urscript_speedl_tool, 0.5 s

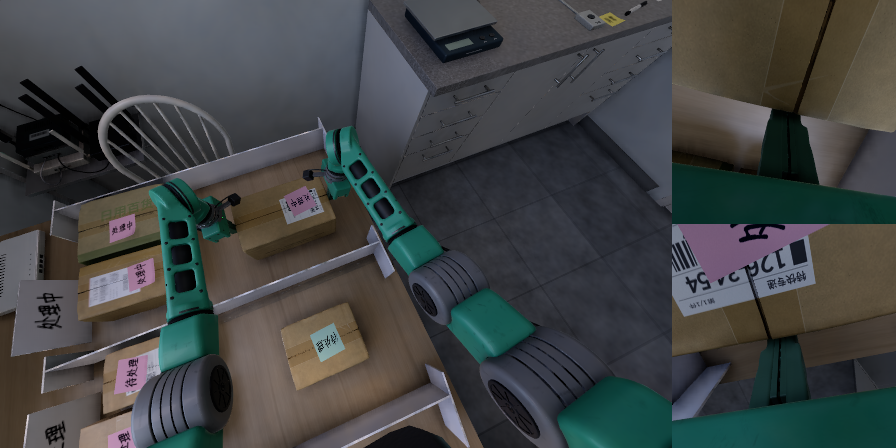R -19 713 368, -15 99 -7, -36 1 93, 0. L -311 711 253, 16 99 7, 38 0 -93, 0. Base. Camera 828, 0 93 36, 100 0 0

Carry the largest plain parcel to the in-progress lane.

speedl(in_tool([-0.005, 0.000, 0.018, 0.00, 0.00, 0.00]), a=5) # right
rq_move(255) # right
speedl(in_tool([-0.006, 0.001, 0.018, 0.00, 0.00, 0.00]), a=5) # left
rq_move(255) # left
set_base([0.000, 0.000, 0.000])
